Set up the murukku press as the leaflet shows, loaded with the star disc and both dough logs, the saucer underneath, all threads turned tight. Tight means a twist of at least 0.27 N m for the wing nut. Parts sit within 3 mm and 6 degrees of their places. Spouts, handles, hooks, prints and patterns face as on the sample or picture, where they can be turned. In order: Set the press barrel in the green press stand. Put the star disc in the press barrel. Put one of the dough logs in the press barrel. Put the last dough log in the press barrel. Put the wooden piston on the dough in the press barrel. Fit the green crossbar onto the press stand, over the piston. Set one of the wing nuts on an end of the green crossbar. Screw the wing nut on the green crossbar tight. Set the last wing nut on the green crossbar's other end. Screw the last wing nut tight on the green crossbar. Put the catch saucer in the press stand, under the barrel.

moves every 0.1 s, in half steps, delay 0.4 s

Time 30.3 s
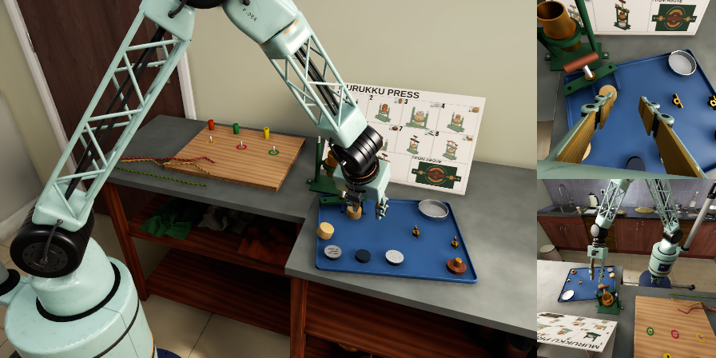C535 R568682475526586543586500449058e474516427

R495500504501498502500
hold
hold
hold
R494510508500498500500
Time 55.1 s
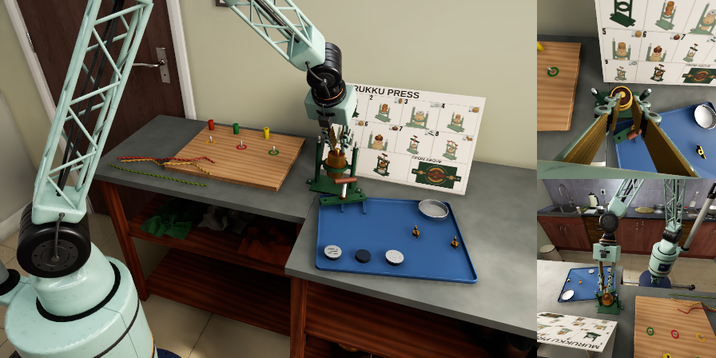C535 R554653514518588544592500462026e453505442

R511536465511464501500
R507526477508476499500
R506522485504486499500
R502514493502494499500
R499512498500498500500
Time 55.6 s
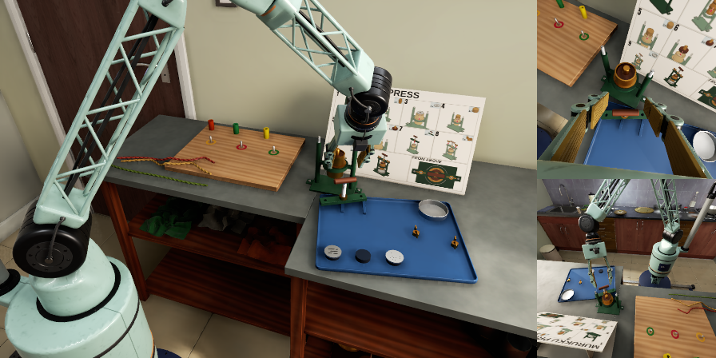C535 R558661501495585552600501507084e472516434

R499506498
hold
hold
hold
R500512500
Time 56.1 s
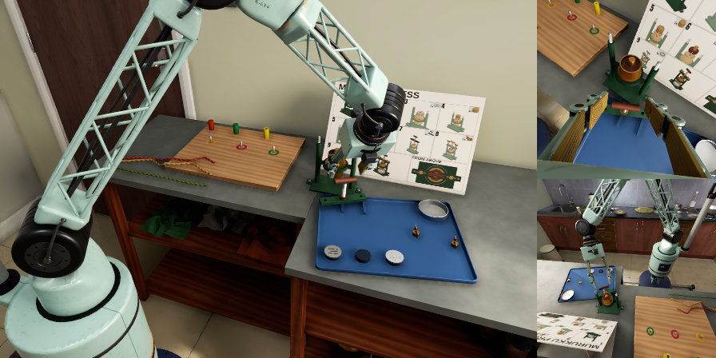C535 R558665499492584554599500514084e477519433

R500524500
R501534502
R500532500
R500526500
R500518500
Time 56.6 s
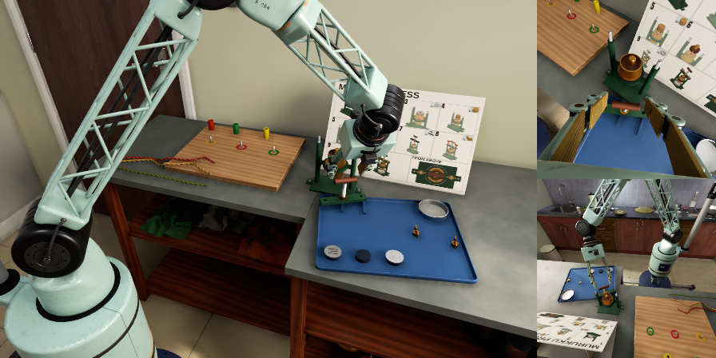C535 R558668498492584554599500514084e478520434

R500512500
hold
R500502500
R500500500
R500502500499500498475
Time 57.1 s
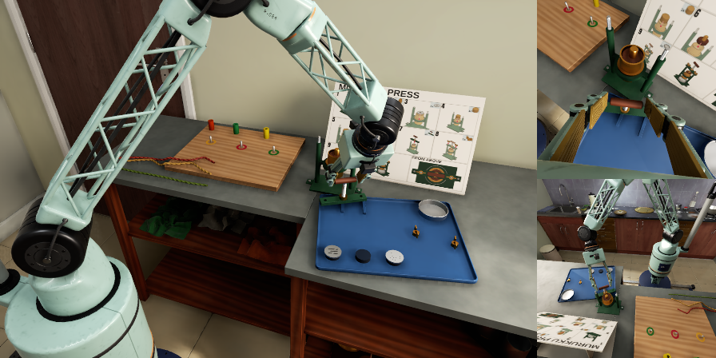C535 R558674498492584554599500514084e481522434

hold
R500500500500500500500
hold
hold
hold
hold
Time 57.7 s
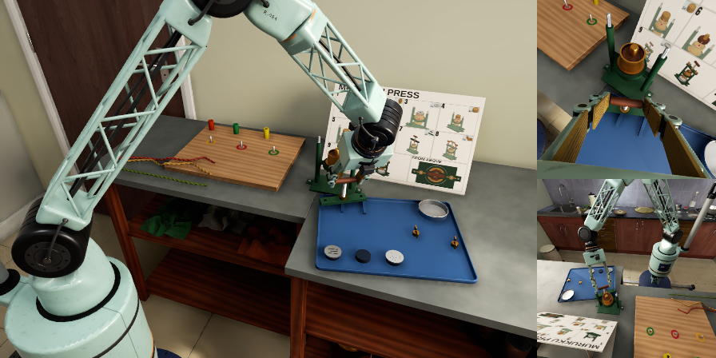C535 R558674498493584554599500514070e481522434

hold
R497484503
R494464506498504501500
R485434513496512501500
R476412523494520502500
R466400530496524499500
R462398536496526499500
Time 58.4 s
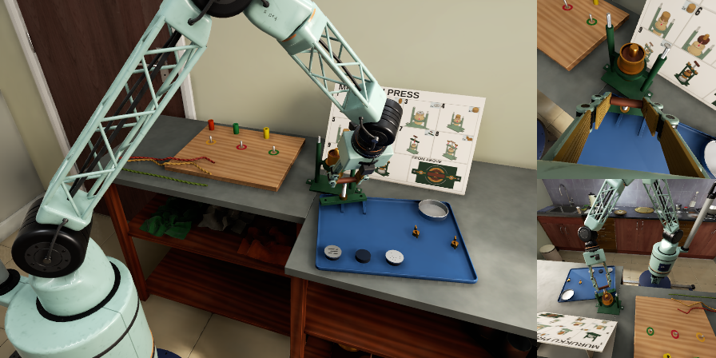C535 R558673499492584554599500514069e479521434

R463400540498530501500
R466404543501530502500
R477408550504530501500
R491414556506530498500
R512440553506524498500
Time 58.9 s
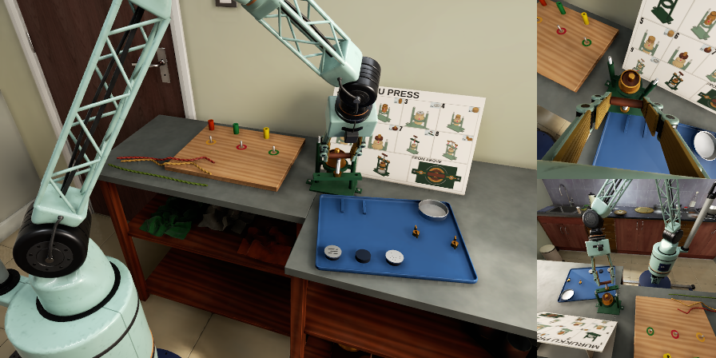C535 R551649506504587550600500493069e454505436

R528468545506514500500
R534490533506506500500
R525498519
R516498509
R510500505
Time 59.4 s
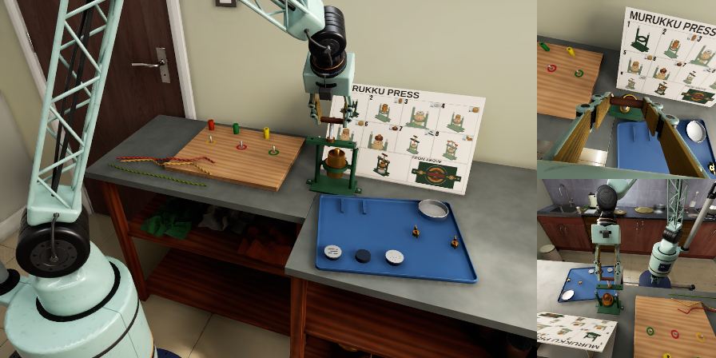C535 R548629520517586548594499467069e440499438

hold
hold
hold
R499504498
R499508498
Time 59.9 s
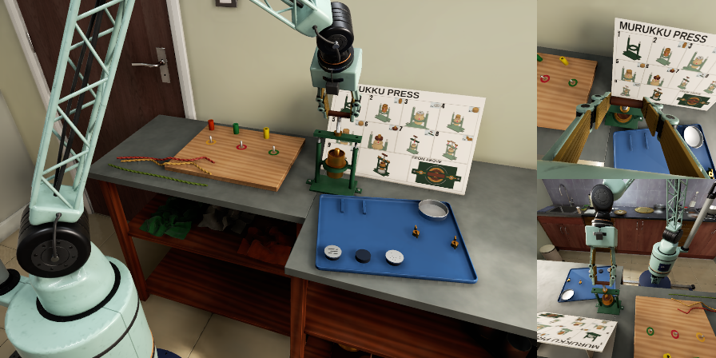C535 R554629524518585550594500466069e444501440

R499508498
R497506499
hold
R500500500
hold
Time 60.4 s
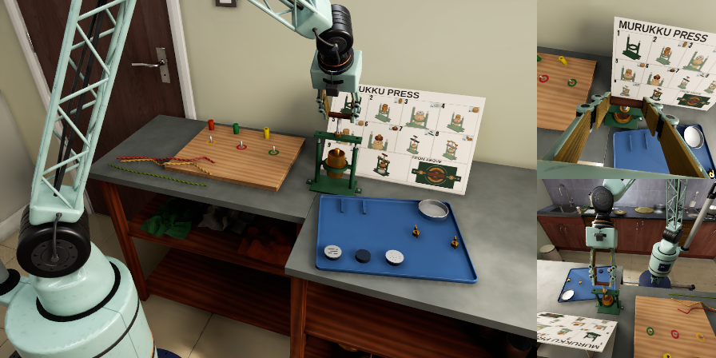C535 R554631523518585550594500466069e444501440

hold
R500508500
R500516500
R500520500
R499516498
